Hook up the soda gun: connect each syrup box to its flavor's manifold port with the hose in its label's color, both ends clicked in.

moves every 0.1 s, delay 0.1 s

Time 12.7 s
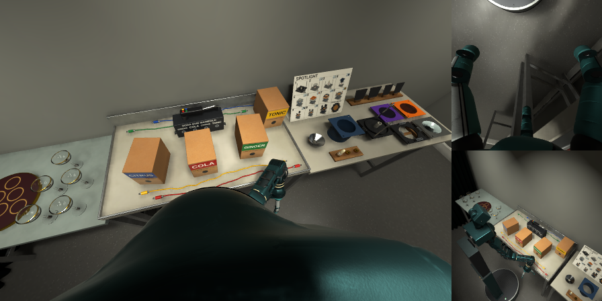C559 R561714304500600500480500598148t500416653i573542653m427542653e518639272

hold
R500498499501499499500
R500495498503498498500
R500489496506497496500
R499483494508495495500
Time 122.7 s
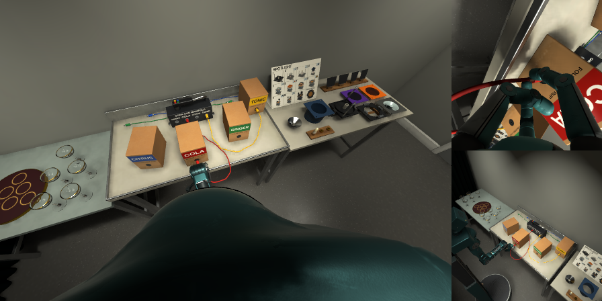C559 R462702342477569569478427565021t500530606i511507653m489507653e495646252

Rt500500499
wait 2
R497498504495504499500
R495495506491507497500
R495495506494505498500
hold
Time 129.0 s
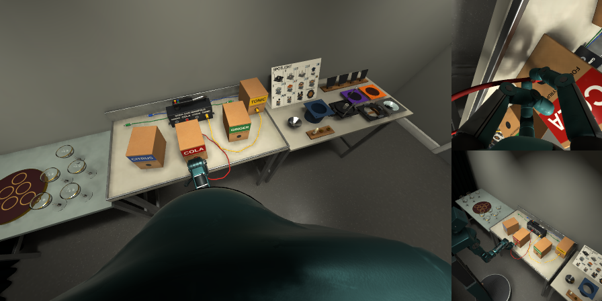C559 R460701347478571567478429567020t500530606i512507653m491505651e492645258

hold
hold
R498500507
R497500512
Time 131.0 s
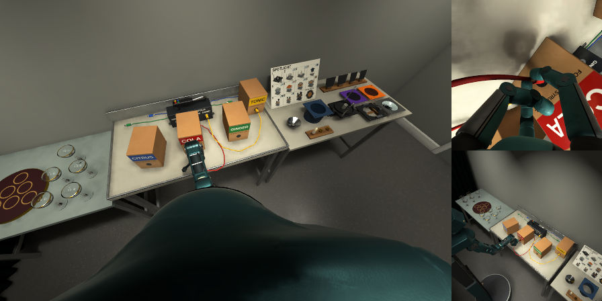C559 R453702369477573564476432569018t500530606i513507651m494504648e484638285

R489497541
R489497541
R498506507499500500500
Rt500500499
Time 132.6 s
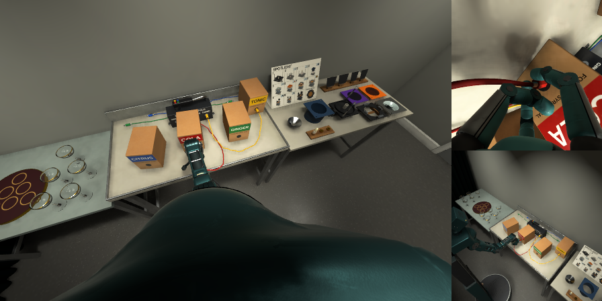C559 R453704370477574563475433570025t500530606i515509651m487507650e483635285

Ri514508501m489506502
Rt500500501i506504501m494503501
Ri500500501
Ri496498500
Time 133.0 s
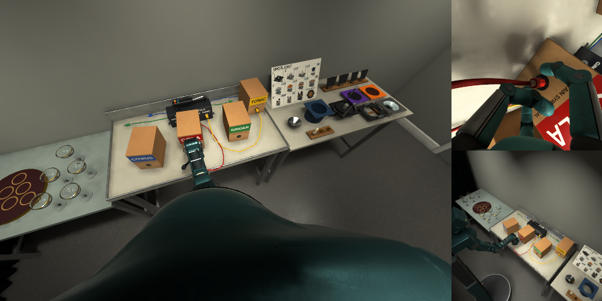C559 R453703370477574563475433570043t500530606i528516652m476514652e483635285

hold
hold
R499499500501502500500
R499498500501504500500
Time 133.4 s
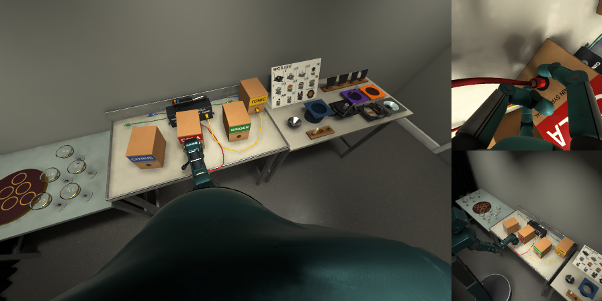C559 R453703370477574563476433570040t500530606i524514652m476514652e483635285

R498497501502507500500
R497497502503509500500
R497497501502507500500
R498498501502505500500
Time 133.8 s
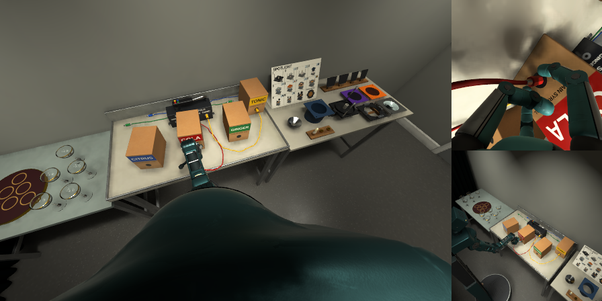C559 R452702370484572567483431570040t500530606i524514652m476514652e482636284

R499499501
hold
hold
Ri490494502m511494501
Ri486492498m514492498
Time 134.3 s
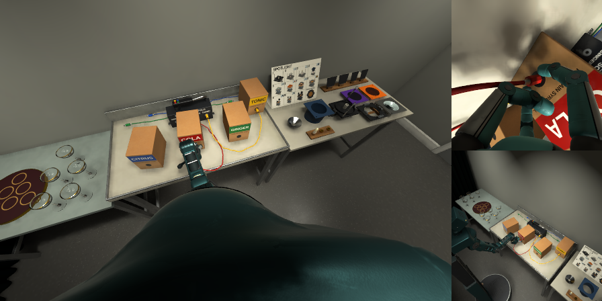C559 R452702371486571569485430570040t500530606i524514652m476514652e482636283

Ri485491496m515491496
Ri483490492m517490492
Ri482490490m518490490
Ri481489489m518490490
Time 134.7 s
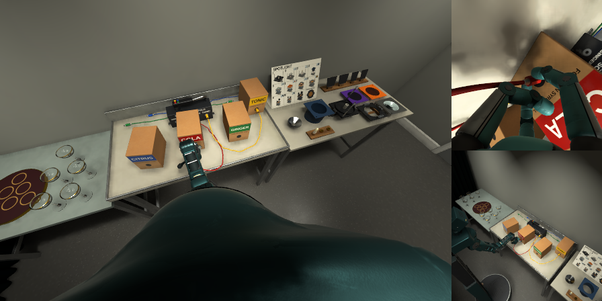C559 R452702371486571569485430570025t500530606i514508652m486508652e482636283

hold
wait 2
R500500498500501500500
R500500496
R501500495
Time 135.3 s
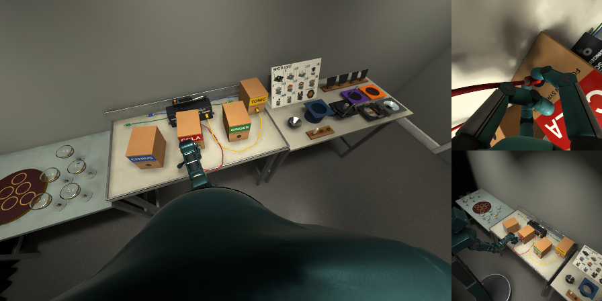C559 R452702371487571569486430570025t500530606i514508652m486508652e482636283

R501500494
hold
hold
R501500495
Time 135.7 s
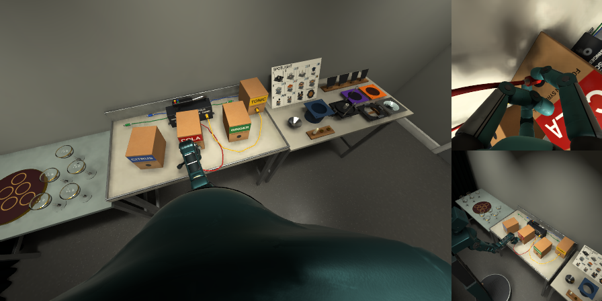C559 R452702370487571569486430570025t500530606i514508652m486508653e482636282

hold
Ri500500498m499501498
Ri510506499m490506499
Ri509505498m491505498
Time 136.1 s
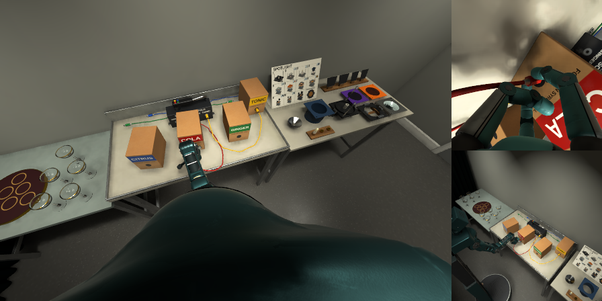C559 R452702369487572569486430570028t500530606i516509652m484509652e482637282

Ri510506498m490506498
Ri506503501m495503501
Ri502501502m498501502
hold
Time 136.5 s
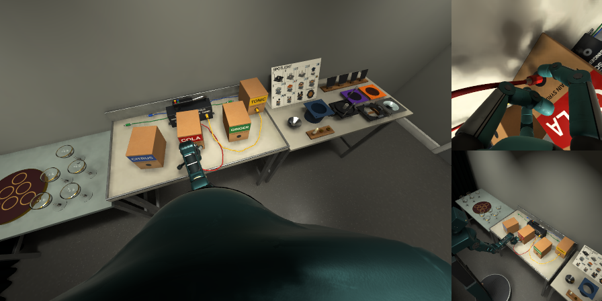C559 R452702369487571569486430570042t500530606i525515651m475514651e482637282

Ri498499501m502499501
hold
hold
hold
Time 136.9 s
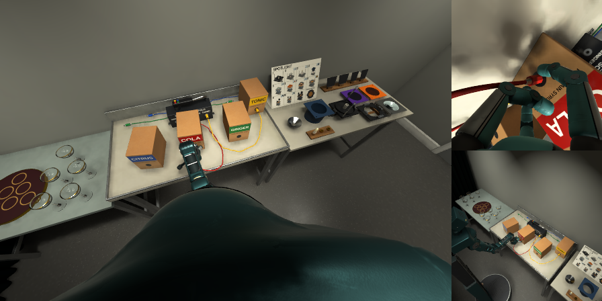C559 R452702369487571569486430570040t500530606i524514653m476514653e482637282

R500494498
R501488496
R501480493500497499500
R501474493500493497500
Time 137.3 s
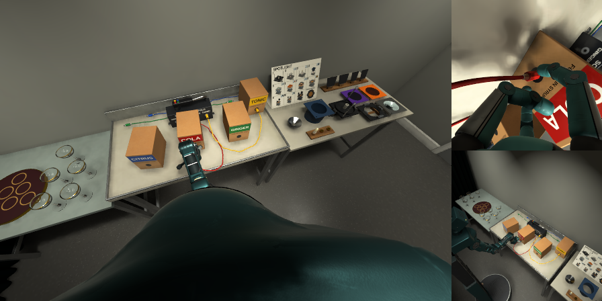C559 R452698368487572569485430570040t500530606i524514653m477513653e483637280

R500473494500489496500
R499474496499486494500
R499474499500485493500
R498473501500484493500
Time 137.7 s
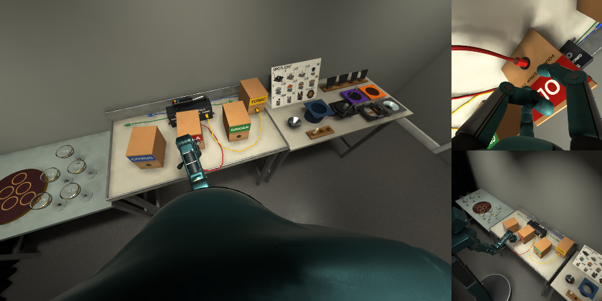C559 R452686366480573565468432566040t500530606i524514653m477513653e483638279

R497473501501484493500
R497473501502484493500
R497474502504483494500
R497474503505483494500
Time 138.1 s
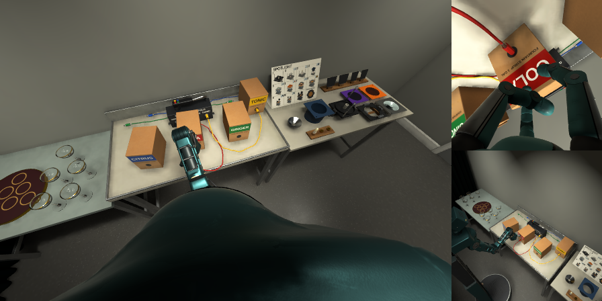C559 R450673366470574561444435551040t500530606i524514653m477513653e482637281

R497474504505484494500
R495474504505484494500
R495474506505484493500
R494474507505484493500
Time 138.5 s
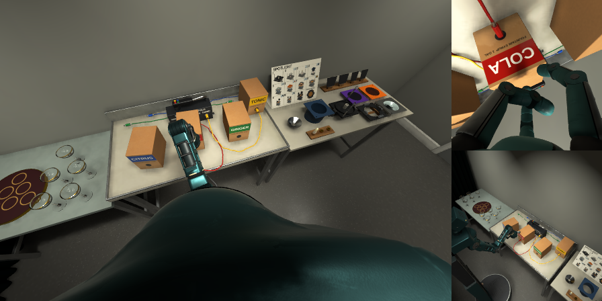C559 R448663367463573558429438533040t500530606i524514653m477513653e481636283

R492475508505484494500
R491476509505484494500
R488479511504483494500
R485483514504483494500
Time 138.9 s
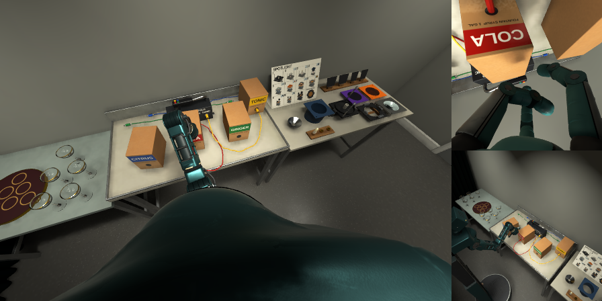C559 R445652371457573553418444510040t500530606i524514653m477513653e479633288

R481491517503483494500
R479498519503483494500
R479502519504484495500
R480505517505484496500
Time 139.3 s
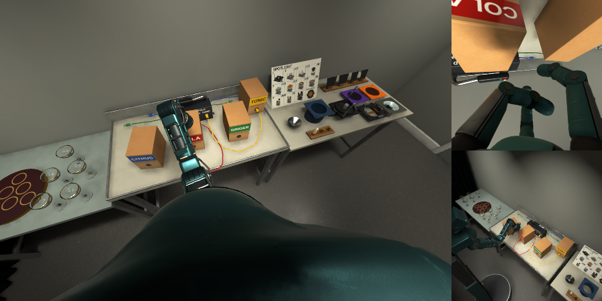C559 R436649378450575545414452485040t500530606i524514653m477513653e475627295

R483507515505486498500
R486507512505488499500
R491505509504491499500
R494503506503495499500
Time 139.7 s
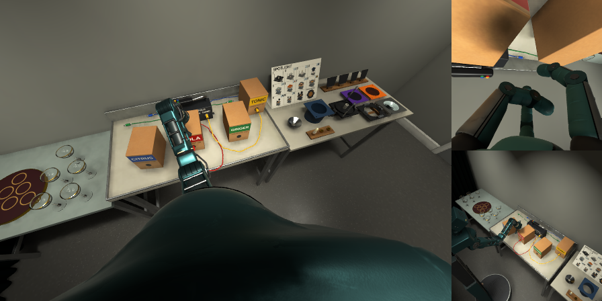C559 R429652384445574539417456464040t500530606i524514653m477513653e473623299

R497502503502498500500
hold
hold
hold
Rt500496511
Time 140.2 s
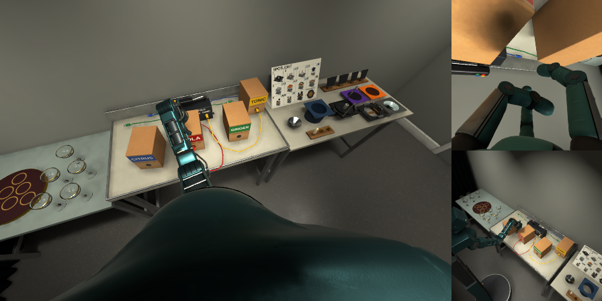C559 R428653386444573539418458461040t500530606i524514653m477513653e472623299

Rt500483529
Rt500476533
Rt500480520
Rt500477515
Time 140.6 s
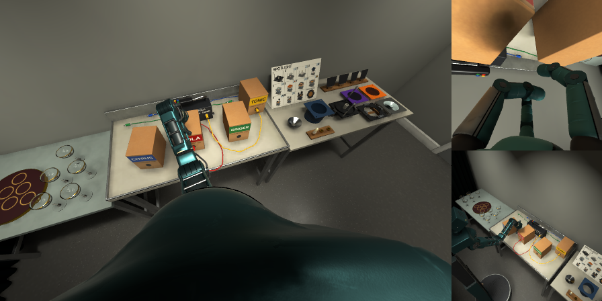C559 R428653385444573539418457461030t500516632i524514653m477513653e472623299

Rt500465518
Rt500464517
Rt500458512
Rt500459505
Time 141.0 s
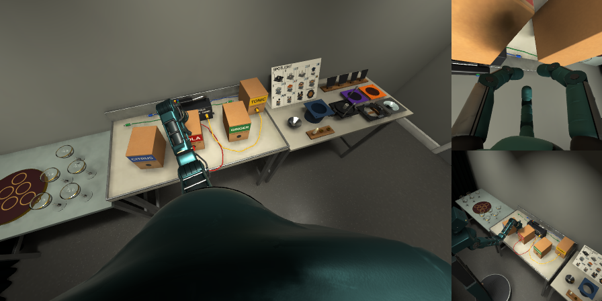C559 R428653385444573539418457461038t500473657i524514653m477513653e472623299

Rt500461499
Rt500466493
Rt500473492
Rt500482494
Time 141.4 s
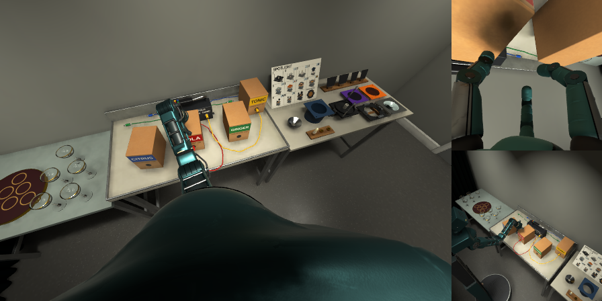C559 R428653385444573539418457461066t500430658i524514653m477513653e472623299

R501500500 B500500501
R502500499 B501500502
R502500498 B502500503
R503500498 B503500505
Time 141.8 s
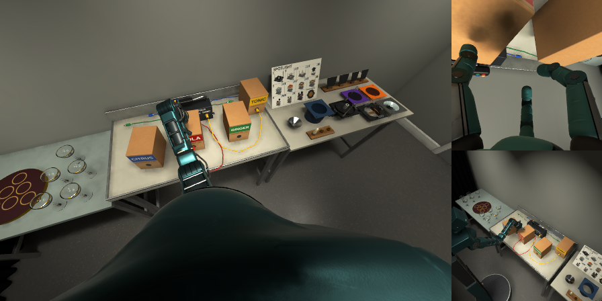C559 R428653385444573539418457461078t500413652i524514653m477513653e473623299

R504500499 B503500506
R505500498500501500500 B504500507
R507500498 B505500508
R508500497500502500500 B506500509
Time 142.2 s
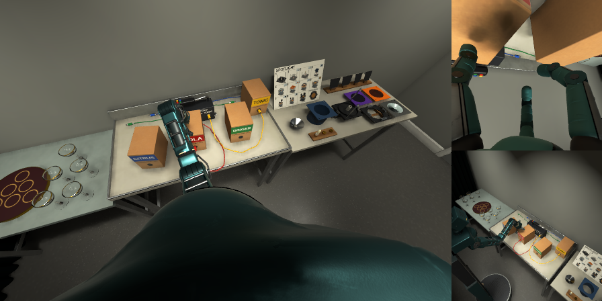C559 R430653384444573539418457461078t500413652i524514653m477513653e474624298

R510500497 B507500510
R511500498500502500500 B507500512
R512500498500502500500 B508500513
R514500496500502500500 B509500514
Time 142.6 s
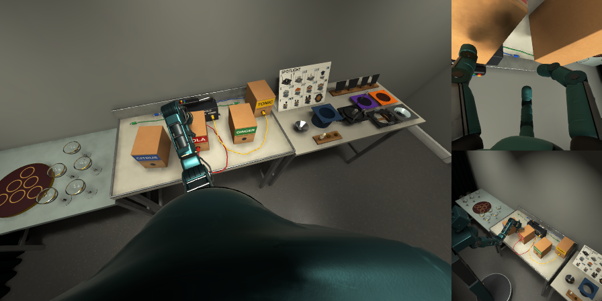C559 R434653383445573541417457464078t500412652i524514653m477513653e476626296

R516501496500502500500 B509500514
R517500497500503500500 B509500516
R518500496499503500500 B510500517
R519500495499503500500 B511500518
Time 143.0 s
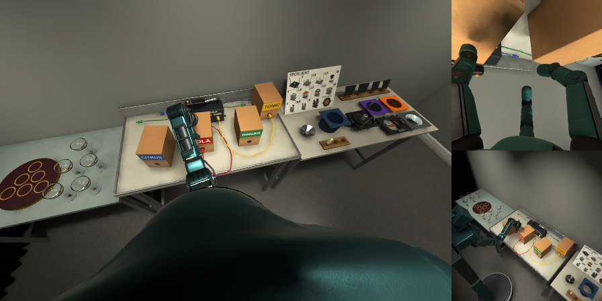C559 R441653382446573543416457467078t500412652i524514653m477513653e479629294

R519500495500503500500 B512500518
R521501495500503500500 B513500519
R522500494500504500500 B513500520
R523500494500504500500 B513500521
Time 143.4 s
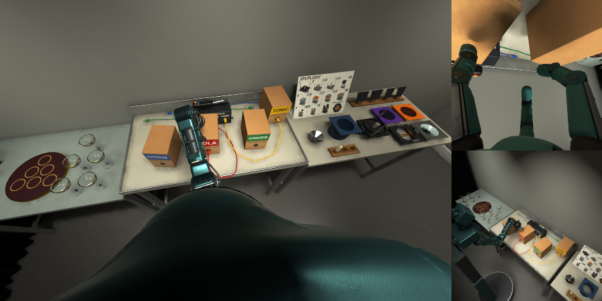C559 R450653379448573545414457471078t500412652i524514653m477513653e483631292

R523500493500504500500 B513500522
R524500492500504500500 B513500522
R525500492500504500500 B514500523
R526500492500504500500 B515500523
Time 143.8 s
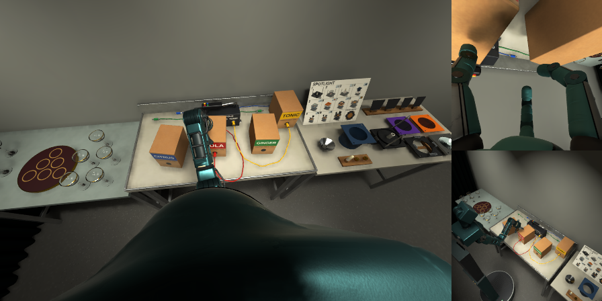C559 R460653376451573548413457476078t500412652i524514653m477513653e487634288

R526500492500504499500 B515500524
R527501491500505499500 B515500525
R527501490500505500500 B515500525
R527500488500505500500 B516500525
